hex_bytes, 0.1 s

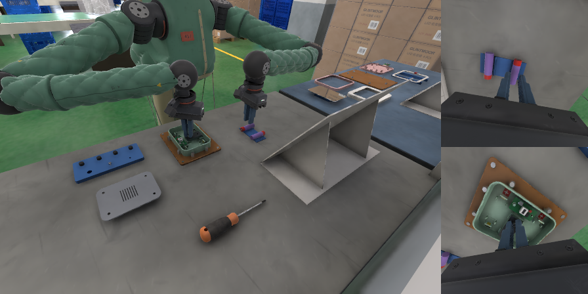R -104 428 587, 0 100 0, -98 0 18, 7. L 124 421 680, 0 100 0, -55 0 83, 17. Camera 473, 2 64 77, 100 -3 0

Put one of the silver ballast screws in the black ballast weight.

8048038047FE7FDA9FFF87FF800800800800800D77
